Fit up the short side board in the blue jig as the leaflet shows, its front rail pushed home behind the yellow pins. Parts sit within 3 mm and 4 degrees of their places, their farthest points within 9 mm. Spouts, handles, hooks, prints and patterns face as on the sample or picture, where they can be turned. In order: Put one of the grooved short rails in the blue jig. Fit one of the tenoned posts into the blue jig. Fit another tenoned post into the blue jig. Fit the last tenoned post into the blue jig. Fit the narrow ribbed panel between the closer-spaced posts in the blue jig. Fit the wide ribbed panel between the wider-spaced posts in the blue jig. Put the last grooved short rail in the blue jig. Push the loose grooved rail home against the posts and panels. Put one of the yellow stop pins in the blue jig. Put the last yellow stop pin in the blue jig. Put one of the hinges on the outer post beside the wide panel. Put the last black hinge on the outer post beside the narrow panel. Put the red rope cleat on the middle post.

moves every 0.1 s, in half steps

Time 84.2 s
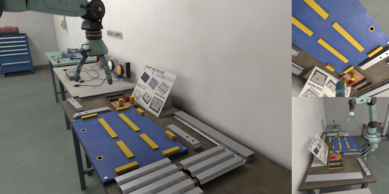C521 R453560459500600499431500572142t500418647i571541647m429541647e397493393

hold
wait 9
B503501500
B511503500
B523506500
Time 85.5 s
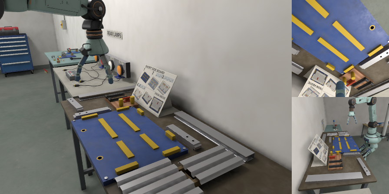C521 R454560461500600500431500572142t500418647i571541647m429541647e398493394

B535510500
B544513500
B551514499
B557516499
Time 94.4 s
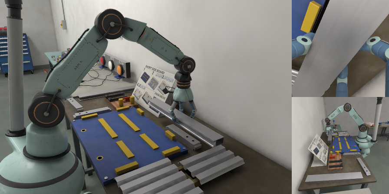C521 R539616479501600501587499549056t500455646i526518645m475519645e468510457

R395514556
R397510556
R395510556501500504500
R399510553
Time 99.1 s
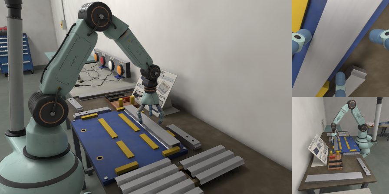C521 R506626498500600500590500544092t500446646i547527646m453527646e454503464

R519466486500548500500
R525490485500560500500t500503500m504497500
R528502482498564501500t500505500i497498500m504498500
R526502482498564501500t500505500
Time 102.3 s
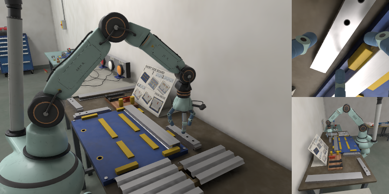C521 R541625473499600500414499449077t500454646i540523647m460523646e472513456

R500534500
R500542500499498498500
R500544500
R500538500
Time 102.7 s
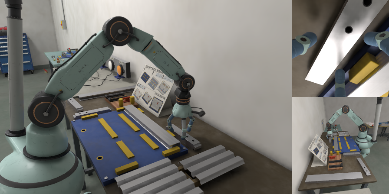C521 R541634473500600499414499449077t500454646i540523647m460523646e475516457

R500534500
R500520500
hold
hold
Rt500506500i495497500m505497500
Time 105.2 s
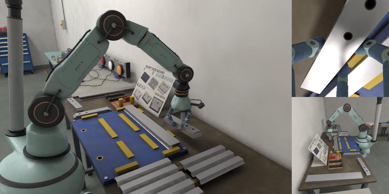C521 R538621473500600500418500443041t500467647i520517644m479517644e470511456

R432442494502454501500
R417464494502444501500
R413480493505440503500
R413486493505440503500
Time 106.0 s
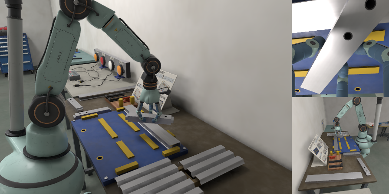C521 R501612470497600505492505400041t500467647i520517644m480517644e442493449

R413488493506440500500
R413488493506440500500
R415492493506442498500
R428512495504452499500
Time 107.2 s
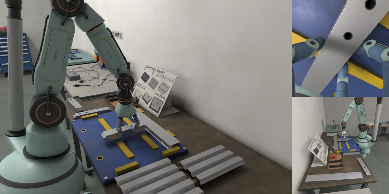C521 R476627468495599509549510413041t500467647i520517644m479517644e435491448

hold
R502508499505500505500
R502516499510500507500
R503518497510500507500
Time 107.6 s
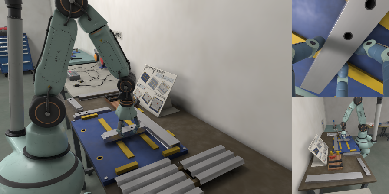C521 R476629469491599514549516414041t500467647i520517644m479517644e438492449

R503516497507500504500
R503510495505500503500
R504502493500500500500
R501502496491500496500
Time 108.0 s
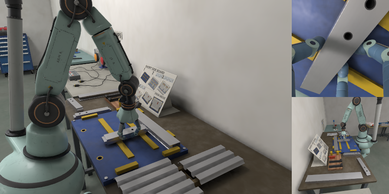C521 R477631467490598515548518414041t500466647i519517644m480517644e442493450

R498504501483500492500
R495506505483500490500
R498504507485500490500
R505502509
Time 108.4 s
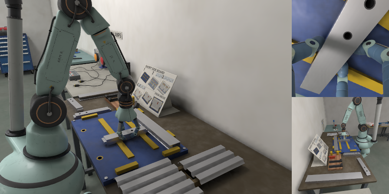C521 R477632468497600503549504413041t500466647i519517644m480517644e440493451

R513500511
R517500510
R517498510
R513498509
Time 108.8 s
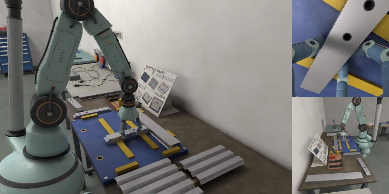C521 R479632470496600503549504413040t500466647i517517644m480517644e442494453

R515498508
R515498508
R515498508i497490497m508491496
hold
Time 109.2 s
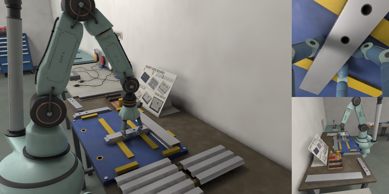C521 R480632470496600503549504413039t500466647i514517643m480517644e443494453

Ri500489498
R510498506
hold
R510498506t500520493i497486496m510488494
R512498507t500528487i488481489m520482487
R515498508t500530486i485479487m522481485
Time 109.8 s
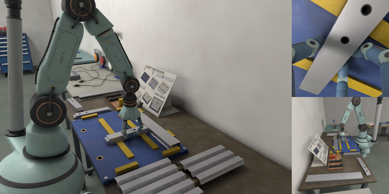C521 R481633471496600503549504413038t500467647i514516643m481516644e443495453

R517498510t500531486m520481487
R520498511t500530487i488478489m513481490
R522496512i485481487m514483489
R525496514
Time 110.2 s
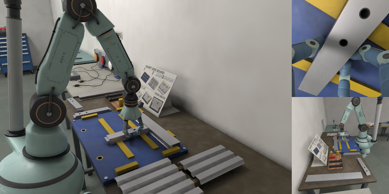C521 R482633471495600503550505414032t500467647i510516642m488516641e444495454

hold
R517498510
Ri492482490m512483490
hold
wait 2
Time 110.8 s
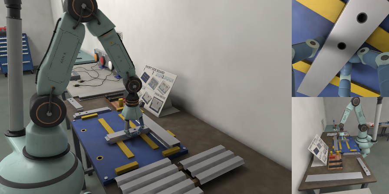C521 R483633472495600503550505414030t500467647i505517640m490516641e445495454

hold
R507496502
R499498498499502498500t500523491i491489492m511490493
R498500499t500508498i498495498m503495498
Rt500499500i501500500m498500500
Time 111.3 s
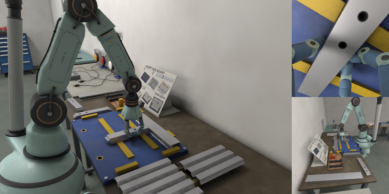C521 R483633472496600503550504413030t500467647i506517640m492517640e444495454

R500498500500500500500t500496500i502501500m496501501
Rt500495500i504502500m494502501
Rt500487500i524507504m480508504
Rt500490500i531509505m475505505
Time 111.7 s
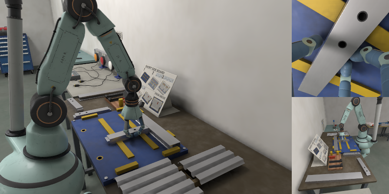C521 R483633472496600503550505413038t500462647i509519641m487519641e444495454

Rt500497500i524503505m480502504
Ri512499502
Ri506499502m496499501
R502498501i507499501
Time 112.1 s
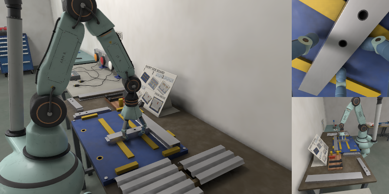C521 R482632472496600503550504413067t500457647i531523645m465522646e444495454

R502486501i508499501
R502468499i509498501
R499450498i502499501m500499500
R500440500i499499500
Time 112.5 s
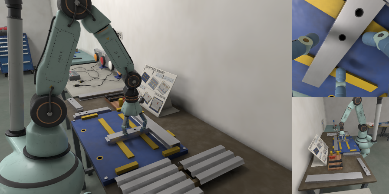C521 R483626472496600503550504413071t500457647i539521647m463522647e439492451

R500448500
R498464501
R500482500i499500500
hold
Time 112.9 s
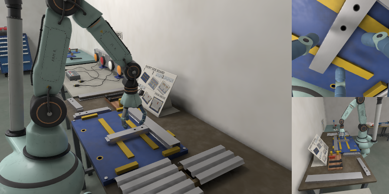C521 R483618472496600503550504413069t500457647i537521647m463521647e432490448

hold
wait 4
R500502500
hold
hold
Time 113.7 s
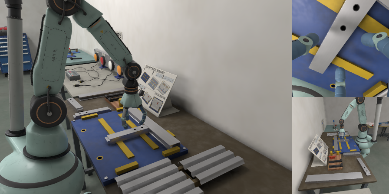C521 R483618472496600503550504413069t500457647i537521647m463521647e432490448

hold
B496498500
B485494500
B471489500
B459483500
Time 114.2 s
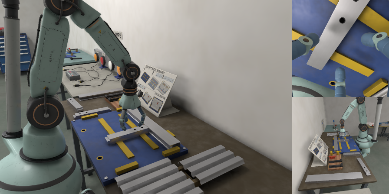C521 R480618466496600502550504413069t500457647i537521647m463521647e430490442

B451480500
B448479500
B453481501
B461484501
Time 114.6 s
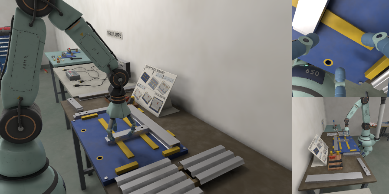C521 R470618445496600503550505413069t500457647i537521647m463521647e420490421

B473489500
B488495500
hold
hold
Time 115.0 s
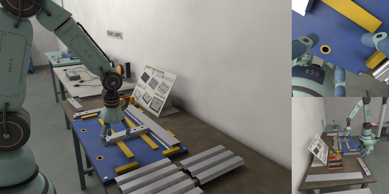C521 R467618437496600503550505414069t500457647i537521647m463521647e417490414

hold
hold
hold
hold
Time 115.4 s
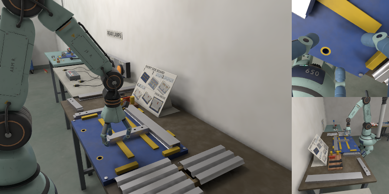C521 R468618438496600503550504414069t500457647i537521647m463521647e417490414

R497502503500502500500t500505500i496498500m504498500
R493502506500506500500i495498500
R489502511500510500500t500506500i495498500m505497500
R485504515498512501500t500506500i495497500m505497500
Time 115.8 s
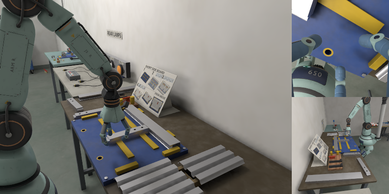C521 R467618439496600503547504412062t500461647i534520647m466520647e417490414

R484506517498514499500t500506500i495497500m505497500
R481508520498518499500t500506500m505497500
R477508523499520498500t500506500i495497500m505497500
R475508528500522500500t500506500i495497500m505497500
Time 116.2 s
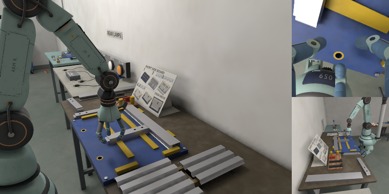C521 R462620444498600501535502406047t500469647i528516647m473516647e416490415

R471510529498526501500t500506500m505497500
R471510531498526499500t500506500i495497500m505497500
R473510528499524498500t500506500i495497500m505497500
R474510526499522498500t500506500m505497500
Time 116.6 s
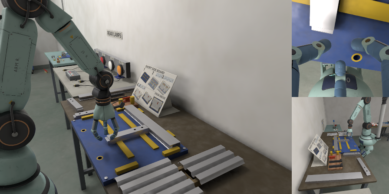C521 R456622450499600500517501401034t500477647i522513647m478513647e416490416

R479508522500520500500t500506500i495497500m505497500
R481506520500518500500t500506500i495497500m505497500
R483504515500514500500t500506500i495497500m505497500
R487504514500512500500t500506500i495497500m505497500
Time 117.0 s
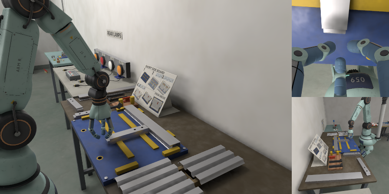C521 R452623454499600500504500400020t500484647i517510647m484509647e416490418

R493504510500508500500t500506500i495497500m505497500
R495502505500506500500t500506500i495497500m505497500
R497500503t500506500i495497500m505497500
Rt500506500i495497500m505497500
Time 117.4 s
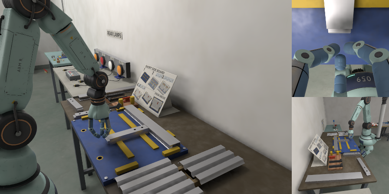C521 R451624456500600500498500400009t500491647i512507647m489507647e416491419

Ri495497499m505497499
Rt500503499i495497499m506497499
Rt500502499i495497499m505497499
Rt500505498i496497498m505497498
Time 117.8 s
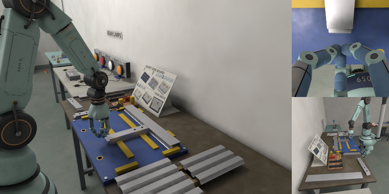C521 R451624456499600500499500400000t500494648i508505648m493505648e416491419

Rt500506497i495497497m506496496
hold
Ri495497497
R501500502
hold
Rt500504498
Rm505497497
hold
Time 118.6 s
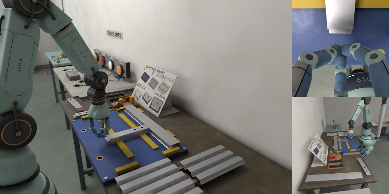C521 R451624456499600500499500400000t500495647i507505647m493505647e417491419

R500510500
R500528500
R500538500i496497497
R500540500
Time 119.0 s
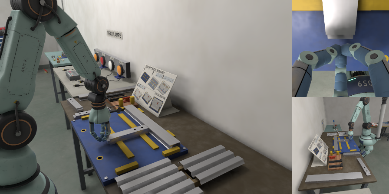C521 R451630456499600500499500400000t500495647i507505647m493505647e420493422

R500528500
R500514500t500504497
Rm504497497
Rt500503498
Ri496498498
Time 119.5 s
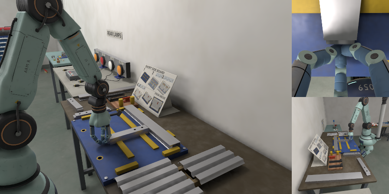C521 R451633456499600500499500400000t500494647i507505646m493505647e423494425

R502500499
R505500503
R510500506
R510500507
